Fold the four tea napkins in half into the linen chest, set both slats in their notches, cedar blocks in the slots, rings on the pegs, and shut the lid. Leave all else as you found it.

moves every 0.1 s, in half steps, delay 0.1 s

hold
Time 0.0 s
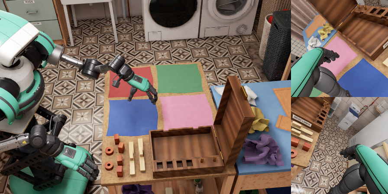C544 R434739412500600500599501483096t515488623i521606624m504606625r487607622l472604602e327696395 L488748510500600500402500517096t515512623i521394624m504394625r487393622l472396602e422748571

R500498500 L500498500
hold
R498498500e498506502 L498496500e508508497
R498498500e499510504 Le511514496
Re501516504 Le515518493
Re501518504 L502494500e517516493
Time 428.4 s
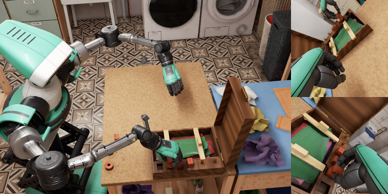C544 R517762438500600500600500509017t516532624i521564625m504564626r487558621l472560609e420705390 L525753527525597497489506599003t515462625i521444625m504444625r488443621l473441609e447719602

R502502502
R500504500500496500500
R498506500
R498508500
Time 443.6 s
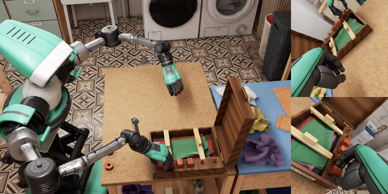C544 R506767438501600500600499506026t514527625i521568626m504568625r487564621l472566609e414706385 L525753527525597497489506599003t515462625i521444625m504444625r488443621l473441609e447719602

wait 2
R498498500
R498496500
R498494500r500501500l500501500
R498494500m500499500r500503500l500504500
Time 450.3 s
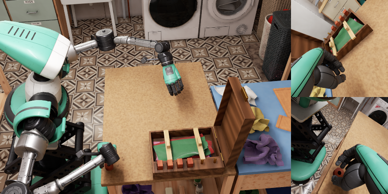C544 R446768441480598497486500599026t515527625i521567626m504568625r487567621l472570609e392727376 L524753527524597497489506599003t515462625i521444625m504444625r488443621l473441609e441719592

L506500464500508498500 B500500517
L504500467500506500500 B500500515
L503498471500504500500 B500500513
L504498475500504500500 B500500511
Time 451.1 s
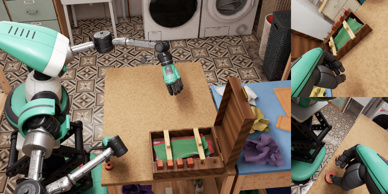C544 R450768447480598496479500598026t515527625i521567626m504568625r487567621l472570609e400727378 L524753528525597497489506599003t515462625i521444625m504444625r488443621l473441609e439719589

hold
hold
hold
R500504500t500495500i500505500m500505500r500506500l501505500
R500510500t500489500i500511500m500510500r500511500l501510500
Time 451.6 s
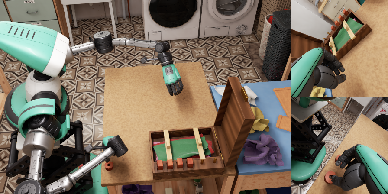C544 R450768447480598496479500598026t515527625i521567626m504568625r487568621l472570609e401727379 L524753528525597497489506599003t515462625i521444625m504444625r488443621l473441609e439719589

R500514500t500487500i500513500m500513500r501512500l501510500
R500516498m500509500r501509500l500508500
R500518498
R500520500r500502500
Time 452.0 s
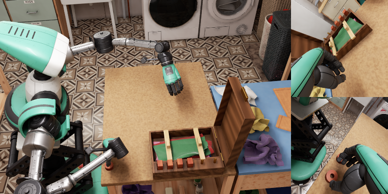C544 R450771447480598496479500598052t515514625i521581626m504581625r488581621l473582610e401727379 L524753528525597497489506599003t515462625i521444625m504444625r488443621l473441609e439719589

R502522500
R502522498
R500522500
R500522500500498500500
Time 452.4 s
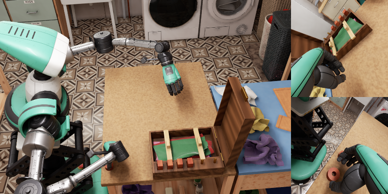C544 R450776446480598496479500598054t515513625i521581626m504582625r488582621l473583610e401726379 L524753528525597497489506599003t515462625i521444625m504444625r488443621l473441609e439719589

R500522500
R500520500500500500500
R500518500
R500518500
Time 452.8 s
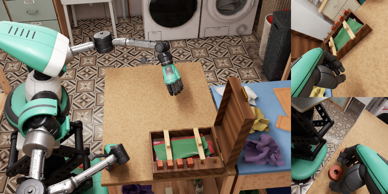C544 R450780446480598495478500598054t515513625i521581626m504582625r488582621l473583610e401726379 L524753528525597497489506599003t515462625i521444625m504444625r488443621l473441609e439719589

R500516500
R500512500
hold
hold
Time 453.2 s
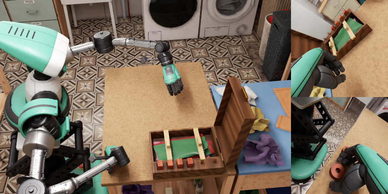C544 R451784446480598495478500598054t515513625i521581626m504582625r488582621l473583610e402726379 L524753528525597497489506599003t515462625i521444625m504444625r488443621l473441609e439719589

hold
Rt500505500i500495500m500495500r500495500l500497500
hold
R498500500t500505500i500495500m500495500r500495500l500497500
Rt500505500i500494500m500495500r500495500l500497500
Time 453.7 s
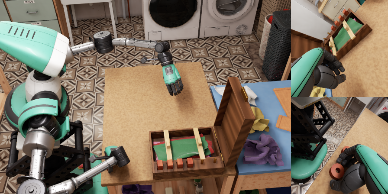C544 R451783446480598495478500598045t515517625i521577626m504577625r488578621l473581610e402726379 L524753528525597497489506599003t515462625i521444625m504444625r488443621l473441609e439719589

Ri500494500m500495500r500495500l500497500
Rt500504500i500494500m500495500r500495500l500497500
Rt500505500i500494500m500495500r500496500l500497500
Ri500499500m500495500r500496500l500497500
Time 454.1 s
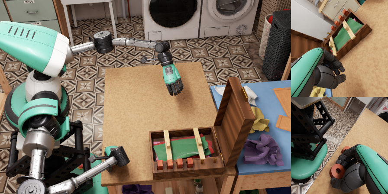C544 R450784446480598495478500598034t515521625i521570626m504570625r488571621l473576610e402726379 L524753528525597497489506599003t515462625i521444625m504444625r488443621l473441609e439719589

Rt500500499m500495500r500496500l500496500
Rt500504499i500495499m500499500r500493500l500494500
Rt500512498i500491498m500499499l500491500
Rt501516497i500491498m500498499
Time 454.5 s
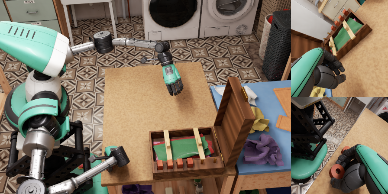C544 R450784446480598495478500598032t515521624i521569626m504569626r488564621l472569610e402726379 L524753528525597497489506599003t515462625i521444625m504444625r488443621l473441609e439719589

hold
Rm500497499l500498500
Ri499491498m500496499
Ri499490498
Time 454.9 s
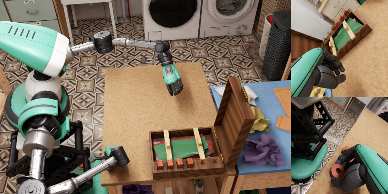C544 R450784446480598495478500598031t515523624i521569626m504569625r488563621l472565610e402726379 L524753528525597497489506599003t515462625i521444625m504444625r488443621l473441609e439719589

Rt502514497
hold
Rt502515497
Ri500489497
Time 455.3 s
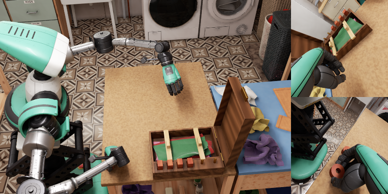C544 R450784446480598495478500598031t515523624i521569626m504569625r488563621l472565610e402726379 L524753528525597497489506599003t515462625i521444625m504444625r488443621l473441609e439719589

Rm501496498
Rt501516496
hold
R500490500t502517496
R500472500i499489497m500495499
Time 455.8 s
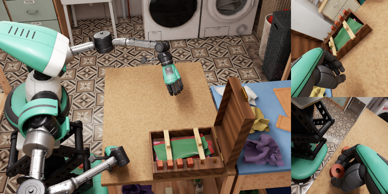C544 R450784446480598495478500598031t515523624i522569626m504569625r488563621l472565610e402726379 L524753528525597497489506599003t515462625i521444625m504444625r488443621l473441609e439719589

R502460500500502500500t502517496i499488497
R506458501500508500500
R514460499500512500500
R522462498500518500500
